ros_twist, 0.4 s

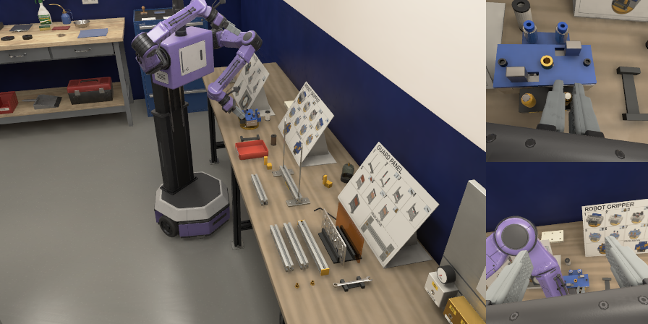R 385 48 560, 47 67 -57, 82 -57 0, 94. L 400 77 78, 54 44 -72, 63 -78 0, 12. Base. Camera 1740 -1559 1138, -53 65 -54, 78 63 -2

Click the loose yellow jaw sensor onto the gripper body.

right_twist: {linear: {x: 0.000, y: 0.000, z: 0.000}, angular: {x: 0.00, y: 0.00, z: 0.00}}
right_gripper: {position: 0.094}
left_twist: {linear: {x: -0.001, y: 0.000, z: 0.034}, angular: {x: 0.00, y: 0.00, z: 0.00}}
left_gripper: {position: 0.000}
cmd_vel: {linear: {x: 0.000, y: 0.000}, angular: {z: 0.000}}
